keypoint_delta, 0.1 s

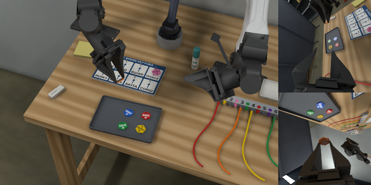R -70 1034 936, 58 51 -64, 73 1 68, 29. L 150 982 887, -90 44 -4, 33 73 60, 46. Camera 1186, 0 76 65, 100 0 0

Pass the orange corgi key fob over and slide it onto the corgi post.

R502496522527454495510456484 L481498503489477522491466536
